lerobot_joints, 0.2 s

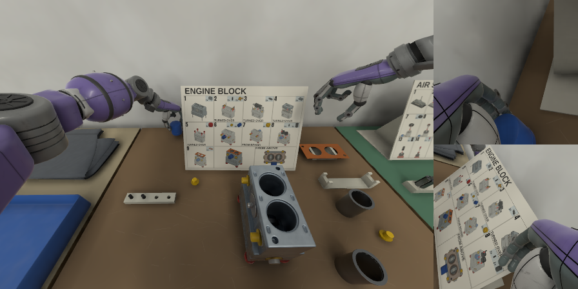R joints 130 72 -85 93 108 -70 -24, 531 -317 1043, 0 0 -100, 71 71 0, 38, tips 15 20 124, 24 73 125, 6 74 125, -10 40 66. L joints 116 28 -104 44 -57 47 138, 705 186 864, 0 1 -100, -71 71 1, 41, tips 15 -19 124, 24 -75 125, 6 -74 125, -10 -42 56. Torso joints 384. Base. Head 0 45. Camera 182 0 1265, 71 0 -71, 0 -100 0
{"right_j1.pos": 129.5, "right_j2.pos": 71.7, "right_j3.pos": -85.5, "right_j4.pos": 93.3, "right_j5.pos": 108.2, "right_j6.pos": -69.6, "right_j7.pos": -23.7, "right_grip.pos": 40, "right_thumb_x.pos": 15.1, "right_thumb_y.pos": 20.1, "right_thumb_z.pos": 123.9, "right_index_x.pos": 23.8, "right_index_y.pos": 73.0, "right_index_z.pos": 125.5, "right_middle_x.pos": 6.4, "right_middle_y.pos": 73.6, "right_middle_z.pos": 125.2, "right_ring_x.pos": -9.9, "right_ring_y.pos": 40.0, "right_ring_z.pos": 66.1, "left_j1.pos": 116.2, "left_j2.pos": 28.0, "left_j3.pos": -103.8, "left_j4.pos": 43.5, "left_j5.pos": -56.9, "left_j6.pos": 46.8, "left_j7.pos": 138.1, "left_grip.pos": 42, "left_thumb_x.pos": 15.2, "left_thumb_y.pos": -18.7, "left_thumb_z.pos": 124.2, "left_index_x.pos": 24.0, "left_index_y.pos": -74.9, "left_index_z.pos": 125.5, "left_middle_x.pos": 6.0, "left_middle_y.pos": -74.1, "left_middle_z.pos": 125.3, "left_ring_x.pos": -10.0, "left_ring_y.pos": -42.1, "left_ring_z.pos": 56.2, "t1.pos": 383.6, "forward.pos": 0.0, "left.pos": 0.0, "turn_left.pos": 0.0, "pan.pos": 0.0, "tilt.pos": 45.0}

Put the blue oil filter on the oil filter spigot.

{"right_j1.pos": 129.5, "right_j2.pos": 71.8, "right_j3.pos": -85.4, "right_j4.pos": 93.4, "right_j5.pos": 108.2, "right_j6.pos": -69.6, "right_j7.pos": -23.6, "right_grip.pos": 40, "right_thumb_x.pos": 15.1, "right_thumb_y.pos": 20.4, "right_thumb_z.pos": 124.3, "right_index_x.pos": 23.6, "right_index_y.pos": 72.3, "right_index_z.pos": 125.2, "right_middle_x.pos": 6.4, "right_middle_y.pos": 73.4, "right_middle_z.pos": 125.1, "right_ring_x.pos": -9.9, "right_ring_y.pos": 40.2, "right_ring_z.pos": 65.6, "left_j1.pos": 117.1, "left_j2.pos": 28.3, "left_j3.pos": -103.9, "left_j4.pos": 44.3, "left_j5.pos": -57.1, "left_j6.pos": 47.3, "left_j7.pos": 138.9, "left_grip.pos": 27, "left_thumb_x.pos": 17.9, "left_thumb_y.pos": -46.7, "left_thumb_z.pos": 116.4, "left_index_x.pos": 22.0, "left_index_y.pos": -58.9, "left_index_z.pos": 122.2, "left_middle_x.pos": 5.9, "left_middle_y.pos": -60.0, "left_middle_z.pos": 121.1, "left_ring_x.pos": -9.9, "left_ring_y.pos": -42.3, "left_ring_z.pos": 55.8, "t1.pos": 383.7, "forward.pos": -0.1, "left.pos": -0.1, "turn_left.pos": 0.0, "pan.pos": 0.0, "tilt.pos": 44.9}
